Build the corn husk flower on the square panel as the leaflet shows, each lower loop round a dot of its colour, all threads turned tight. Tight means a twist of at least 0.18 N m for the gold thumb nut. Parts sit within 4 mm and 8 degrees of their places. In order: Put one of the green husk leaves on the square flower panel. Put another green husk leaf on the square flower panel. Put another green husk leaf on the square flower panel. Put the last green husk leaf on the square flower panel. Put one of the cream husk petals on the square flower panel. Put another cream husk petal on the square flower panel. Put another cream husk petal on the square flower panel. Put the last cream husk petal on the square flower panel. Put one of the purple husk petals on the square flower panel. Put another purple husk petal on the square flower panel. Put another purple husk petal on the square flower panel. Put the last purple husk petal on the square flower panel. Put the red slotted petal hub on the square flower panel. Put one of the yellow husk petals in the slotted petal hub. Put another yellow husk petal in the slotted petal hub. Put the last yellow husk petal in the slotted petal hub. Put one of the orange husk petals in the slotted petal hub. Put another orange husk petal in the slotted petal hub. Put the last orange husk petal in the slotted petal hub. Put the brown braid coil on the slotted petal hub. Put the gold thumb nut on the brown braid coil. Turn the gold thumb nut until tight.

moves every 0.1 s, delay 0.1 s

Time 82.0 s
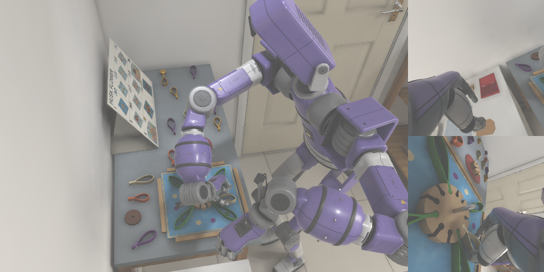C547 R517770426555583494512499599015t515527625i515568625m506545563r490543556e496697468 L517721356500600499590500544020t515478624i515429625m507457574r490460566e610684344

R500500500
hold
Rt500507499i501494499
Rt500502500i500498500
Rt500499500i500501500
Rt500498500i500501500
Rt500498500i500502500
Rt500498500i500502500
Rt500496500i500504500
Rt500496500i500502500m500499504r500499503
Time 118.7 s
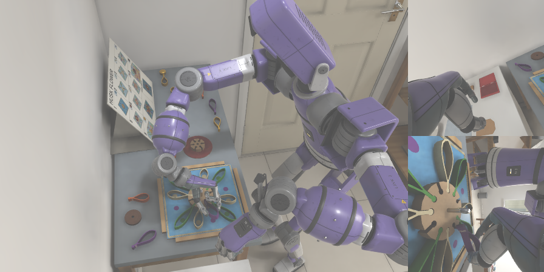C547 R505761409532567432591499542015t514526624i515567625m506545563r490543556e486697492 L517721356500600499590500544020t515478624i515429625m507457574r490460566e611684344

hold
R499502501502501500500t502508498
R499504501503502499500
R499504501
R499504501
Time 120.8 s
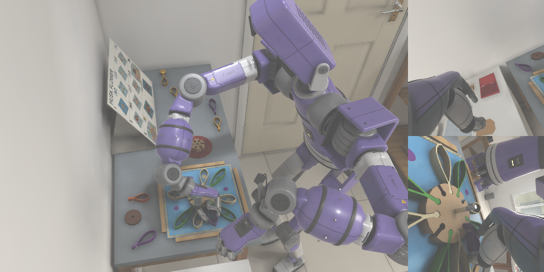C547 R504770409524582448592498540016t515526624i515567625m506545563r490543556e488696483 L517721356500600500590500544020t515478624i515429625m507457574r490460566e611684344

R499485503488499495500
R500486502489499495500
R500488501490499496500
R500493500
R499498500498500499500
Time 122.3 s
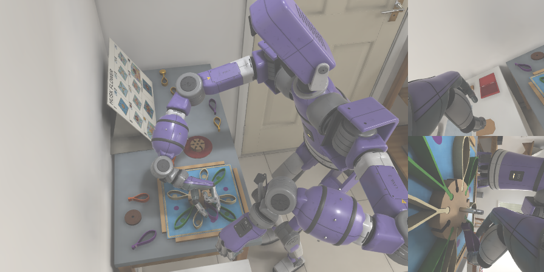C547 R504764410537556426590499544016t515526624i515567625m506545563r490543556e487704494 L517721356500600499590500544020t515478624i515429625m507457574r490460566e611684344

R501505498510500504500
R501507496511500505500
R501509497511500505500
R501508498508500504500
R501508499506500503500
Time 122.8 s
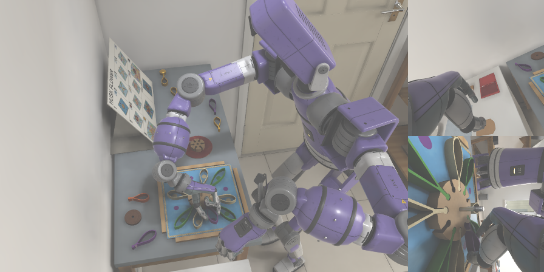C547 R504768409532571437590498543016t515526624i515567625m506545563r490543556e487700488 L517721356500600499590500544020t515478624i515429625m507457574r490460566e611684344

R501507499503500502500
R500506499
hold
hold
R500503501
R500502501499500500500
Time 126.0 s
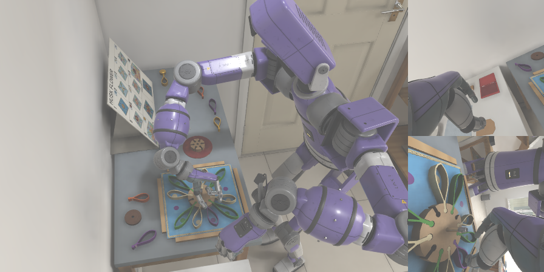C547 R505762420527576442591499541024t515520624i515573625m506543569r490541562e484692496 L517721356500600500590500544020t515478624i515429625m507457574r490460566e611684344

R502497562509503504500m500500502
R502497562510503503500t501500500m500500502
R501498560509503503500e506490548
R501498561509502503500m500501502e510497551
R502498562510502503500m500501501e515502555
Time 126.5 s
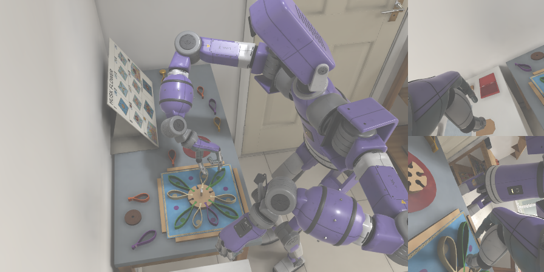C547 R505761454518586453594500535023t515520624i515573625m506543573r490540566e485681523 L517721356500600500590500544020t515478624i515429625m507457574r490460566e611684344

R501498561510503503500e519506552
R501500561510503503500e523507551
R501500560510503503500e527507549
R501500562510503503500e531508546
R501500562510503502500e535510544
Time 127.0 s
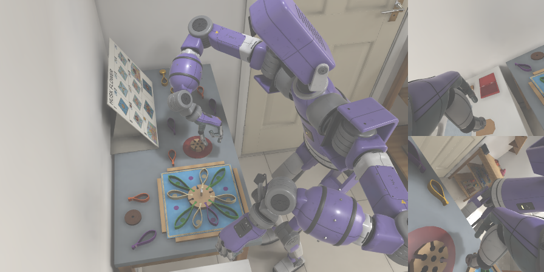C547 R506760487510594467596500529023t515520624i515573625m506544574r490540566e496684553 L517721356500600500590500544020t515478624i515429625m507457574r490460566e611684344

R501500561510503502500
R501501561511503502500
R500501562511503503500
R500502563511503503500
R501502561511503502500
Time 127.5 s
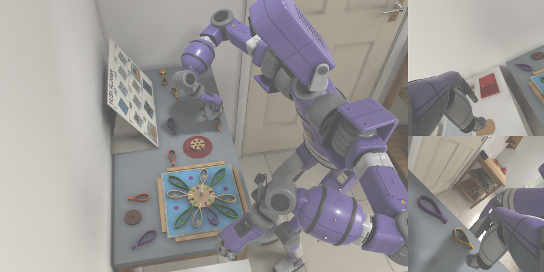C547 R507760521504598483597500523023t515520624i515573625m506544574r490540566e518689574 L517721356500600500590500544020t515478624i515429625m507457574r490460566e611684344

R501502560511503501500
R501502557510503501500
R501505546508502501500
R500509531506501501500
R499507515e503495502
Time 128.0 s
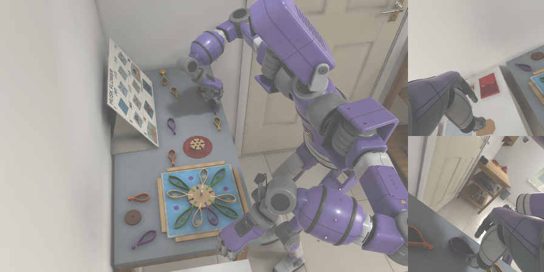C547 R507762549501600497598500518023t515520624i515573625m506544574r490540566e537692583 L517721356500600500590500544020t515478624i515429625m507457574r490460566e611684344

R500502505
hold
hold
R499509501
R499518500t500502500i500498500
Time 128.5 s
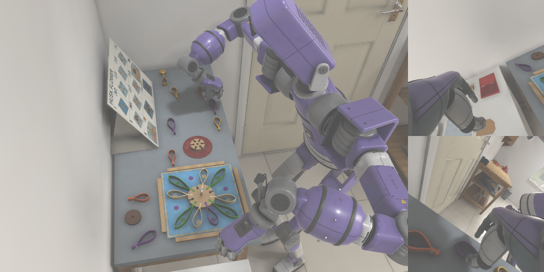C547 R507764552500600500598500518023t515520624i515573625m506544574r490540566e538691584 L517721356500600499590500544020t515478624i515429625m507457574r490460566e611684344

R499520500t500504500i500496500
R500518500t500504500
R500510500t500504500i500496500
Rt500504500i500496500
Ri500496500
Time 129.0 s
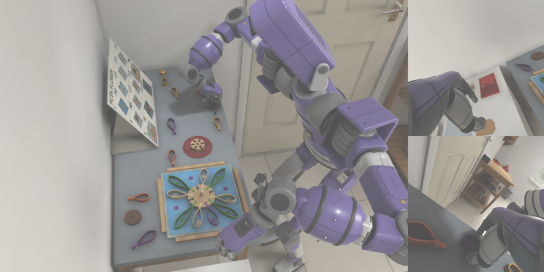C547 R507772552501600500598499518018t515524624i515570625m506544574r490540566e534691582 L517721356500600499590500544020t515478624i515429625m507457574r490460566e611684344

Rt501500500i500499500
Rt500504499i501495499m500500499r500500499
Rt500508498i501492498m500500497r500500497
R500498500t500508498
R500488499t501508498i501492498m500500497r500500497
R499477495500499500500m500500497r500500497
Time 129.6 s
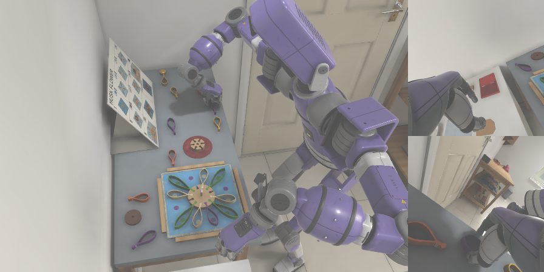C547 R507772552500600500598500518015t515526624i515568625m506544572r490541564e534691582 L517721356500600499590500544020t515478624i515429625m507457574r490460566e611684344

R495474479501492500500m500500497
R491478460503484501500m500500497r500500497
R487485446503479501500
R486491440503477501500m500500497r500501497
R486493440503477501500e438493453
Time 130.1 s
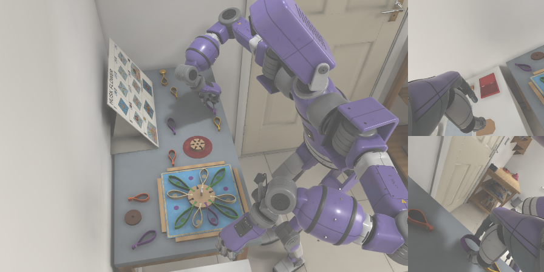C547 R503760537499600503593500538015t515526624i515568625m507544567r490541559e523690577 L517721356500600499590500544020t515478624i515429625m507457574r490460566e611684344

R487494440503477501500m500500497r500501498e442492445
R486494438502476502500e448492439
R487495438502476502500m500501498r500501499e456495434
R487495439501476503500e465494432
R487496438501475503500e472487427
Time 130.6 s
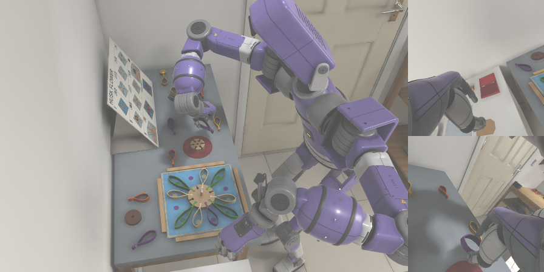C547 R496757507494600507570499571015t515526624i515568625m507544564r490542557e493686547 L517721356500600499590500544020t515478624i515429625m507457574r490460566e610684344

R486496438501475503500e481482426
R486496439501476503500e490481427
R486497439500476503500e497487434
R487499440500476503500e504486436
R486498440500476504500e509488441
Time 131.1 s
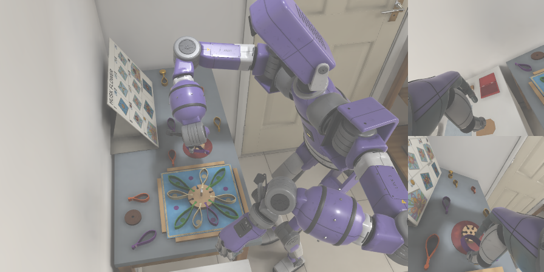C547 R488755470486599505527499596015t515526624i515568625m507545563r490543556e484679507 L517721356500600499590500544020t515478624i515429625m507457574r490460566e610684344

R486499439500475504500e512495446
R487500440499475504500
R486500441498476504500
R486502442498477504500
R487506446498478503500
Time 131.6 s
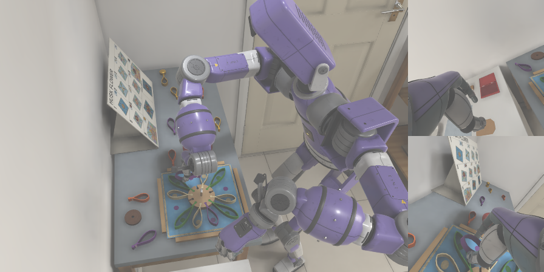C547 R480755437479598497482499598015t515526624i515568625m507545563r490543556e490677479 L517721356500600499590500544020t515478624i515429625m507457574r490460566e610684344

R491513462499484503500e511515478
R495519480499491502500e505521488
R497514492e501516496
R498505498
hold
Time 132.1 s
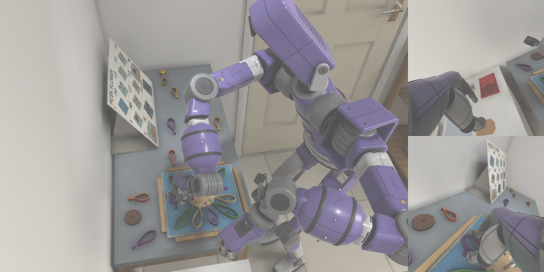C547 R476761419477597491459499591015t515526624i515568625m507545563r490543556e496684467 L517721356500600499590500544020t515478624i515429625m507457574r490460566e610684344

hold
R500502501
R500505501e499506501
R500506501e499508501
R500505500e499507502
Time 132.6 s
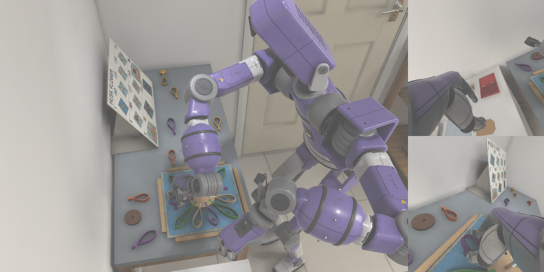C547 R475761420477597490459499591015t515526624i515568625m507545563r490543556e495686468 L517721356500600499590500544020t515478624i515429625m507457574r490460566e611684344

R501504500501499499500e500504500
R502503501501499498500
R499504499502500495500e500509501
R496507498504500491500e501517500
R496509499505500489500e503519496
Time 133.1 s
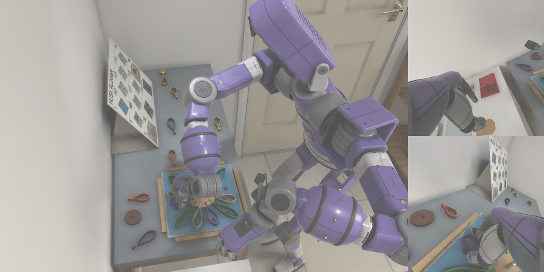C547 R476764420481598492458499591015t515526624i515568625m507545563r490543556e495689468 L517720356500600499590500544020t515478624i515429625m507457574r490460566e611684344

R497510499505500490500e505518495
R497510499504500492500e505517495
R498509499503500494500e505514496
R499507499501500497500e503510498
R500506500e501508500
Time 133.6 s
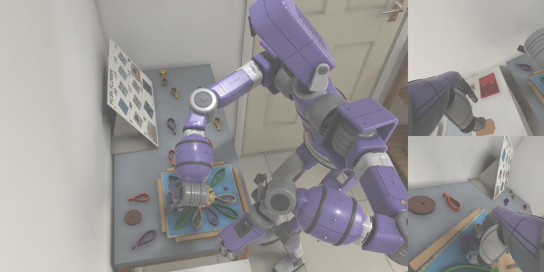C547 R475769419498600500458499591015t515526624i515568625m507545563r490543556e497698466 L517721356500600500590500544020t515478624i515429625m507457574r490460566e610684344

hold
R500501500
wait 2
Rt500506499i501494499
Rt500502500i500498500
Rt500499500i500501500
Rt500499500i500501500
Rt500498500i500502500
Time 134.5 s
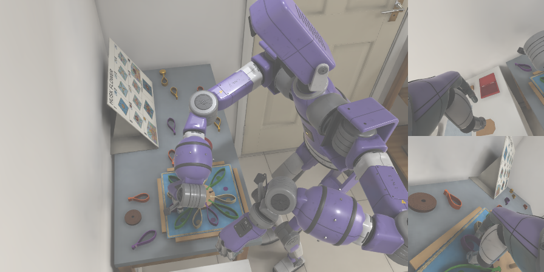C547 R475771419498600500458499591017t515525624i515569625m507545563r490543556e498700466 L517721356500600499590500544020t515478624i515429625m507457574r490460566e610684344

Rt500498500i500502500
hold
Rt500498500
Rt500499500
R500496500
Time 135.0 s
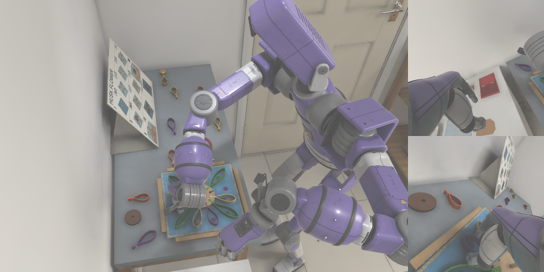C547 R475771419498600500458499591020t515523624i515571625m507545563r490543556e498700466 L517721356500600499590500544020t515478624i515429625m507457574r490460566e610684344

R500492500e499500502
R500487500t500499500i500501500m500499504r500499504e498501504
R500484502t500498500i500502500m500498507r500498506
R499483508500497500500i500502500m500498507r500498507
R498483517499493501500t500498500i500502500m500500506r500499505e483483524
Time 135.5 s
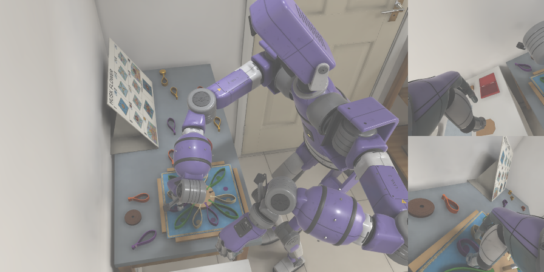C547 R475764420498600500458499591021t515522624i515572625m507543568r490541561e497700467 L517721356500600500590500544020t515478624i515429625m507457574r490460566e611684344

R495490535499486502500m500501504r500500504
R493495550498480503500m500501503
R493497560497477503500
R494498562497476503500
R494498563497475503500m500500501
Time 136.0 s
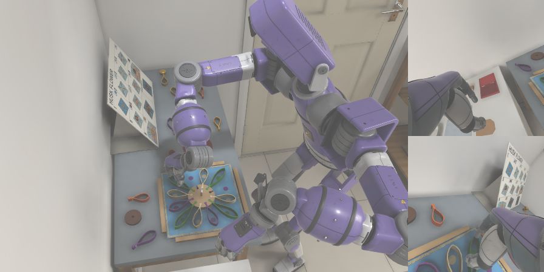C547 R471760443493600495431499572024t515520624i515574625m507544573r490541566e485691493 L517721356500600500590500544020t515478624i515429625m507457574r490460566e611684344

R494498563497475502500
R493499563496475502500
R493500562496476502500
R493501562496476501500
R493501562495475501500
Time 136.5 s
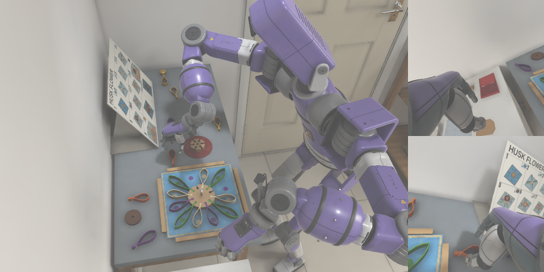C547 R468760474493599485407499537024t515520624i515574625m507544574r490541566e490686542 L517721356500600500590500544020t515478624i515429625m507457574r490460566e611684344

R493502562495475500500
R492503563495476500500
R493503557495478500500
R493502552496480499500e552503526
R493503544496483500500e531494514
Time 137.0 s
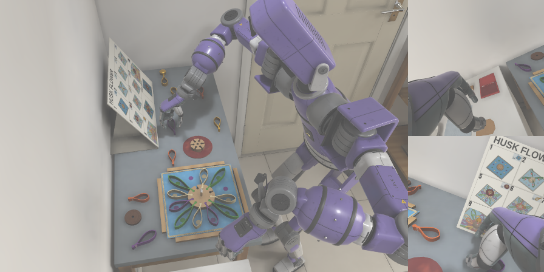C547 R465761509504597475401501488024t515520624i515574625m507544574r490541566e528692580 L517721356500600500590500544020t515478624i515429625m507457574r490460566e611684344

R493507534497487500500
R495508523499491500500
R498504510
hold
R500500499500500500500
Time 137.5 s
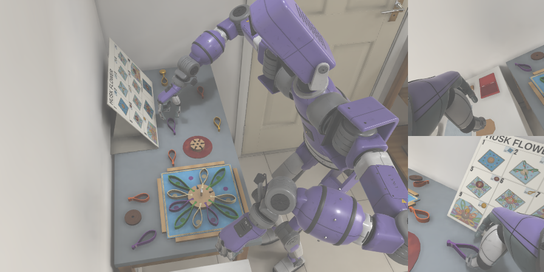C547 R463763522508596472404500471024t515520624i515574625m507544574r490541566e537689584 L517721356500600500590500544020t515478624i515429625m507457574r490460566e611684344

hold
R500504500
R501513500
R501519500t500504500i500496500
R500520500
R500515500i500496500
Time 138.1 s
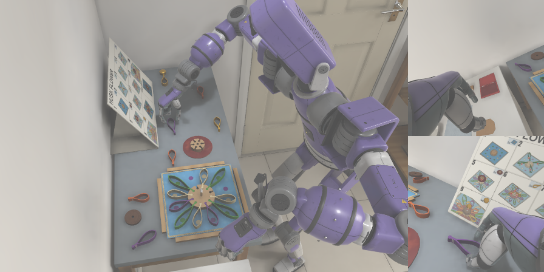C547 R463769522508596472404500471021t515522624i515572625m507544574r490541566e535689583 L517721356500600499590500544020t515478624i515429625m507457574r490460566e611683344

Rt500503500i500496500
Rt500503500i500496500
R500500500i500496500
Rt500501500i500498500
Rt501505499i501494499m500500498r500500499
Rt500507499i501492498m500500497r500500497
R500495500m500500497
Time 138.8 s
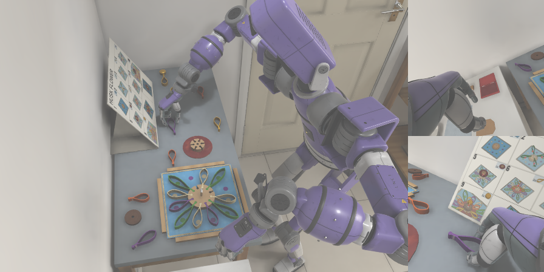C547 R463772522508596472404500471016t515525624i515568626m507544574r490541565e533690582 L517721356500600499590500544020t515478624i515429625m507457574r490460566e611683344

R500484499t501509498i501492498m500500497r500500497
R503475491501499500500t501509498m500500497r500500497
R509473476502499501500m500500497
R513476460504498501500m500500497r500500497
R516482449505497502500
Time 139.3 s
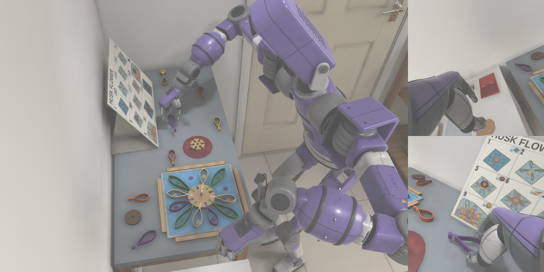C547 R465763517508596474405500470015t515526624i516567625m507544569r490541561e536689583 L517721356500600499590500544020t515478624i515429625m507457574r490460566e611683344

R517487443506497502500m500500497r500501497
R518490444505497502500
R519492442505497502500m500500497r500501498
R519494443505497502500
R519495441506497502500m500501498r499501499e444499452
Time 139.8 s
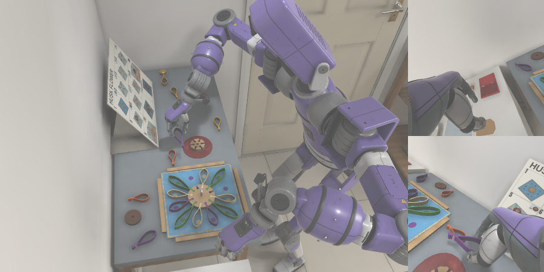C547 R474756488506599484406500465015t515526624i515567625m507544565r490542557e518690574 L517721356500600499590500544020t515478624i515429625m507457574r490460566e611683344

R519498442506497502500e445496441
R518500443505497502500
R518503446505497502500
R515509456504498502500
R510516471503499501500
